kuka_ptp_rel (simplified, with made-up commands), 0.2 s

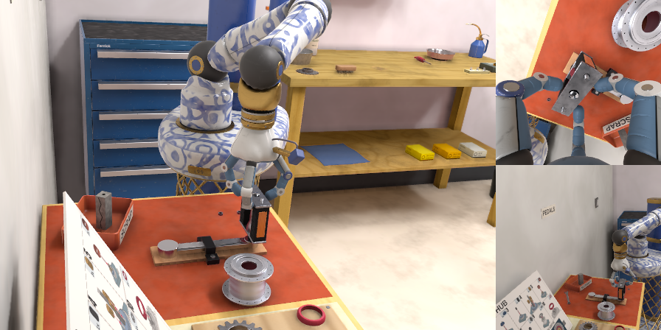R joints 111 -58 107 91 58 75 46, 515 224 106, 0 3 -100, 52 -85 -2, 50, tips 0 -33 134, 28 17 134, -28 17 134. Torso joints 509. Base. Camera 1398 366 555, -91 -16 -39, -21 97 9

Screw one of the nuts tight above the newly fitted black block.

PTP_REL {A1 -0.06, A2 0.11, A3 -0.12, A4 -0.08, A5 -0.11, A6 0.16, A7 0.09}
GRIP(49.5)
